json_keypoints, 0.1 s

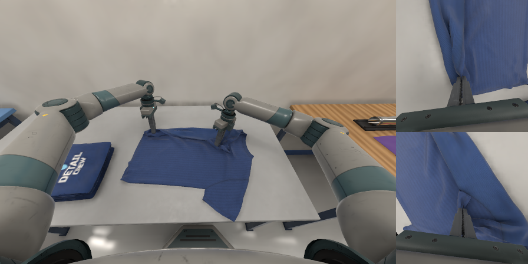R 586 -110 832, -18 18 -97, 67 -70 -26, 3. L 680 270 834, -26 1 -97, -97 0 26, 3. Base. Head 0 48. Camera 136 0 1434, 67 0 -75, 0 -100 0
{"right": {"points": [607.6, -131.9, 948.2, 578.0, -102.0, 835.3, 593.3, -117.8, 829.4]}, "left": {"points": [710.5, 269.3, 950.0, 668.6, 270.2, 837.0, 691.3, 270.2, 831.0]}, "base": [0.0, 0.0, 0.000], "head": [-0.001, 0.838]}

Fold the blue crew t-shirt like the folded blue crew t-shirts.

{"right": {"points": [607.2, -130.7, 949.6, 577.8, -101.7, 836.3, 593.4, -118.0, 830.5]}, "left": {"points": [712.1, 270.0, 952.6, 670.5, 270.8, 839.4, 693.4, 270.8, 833.4]}, "head": [-0.001, 0.835]}
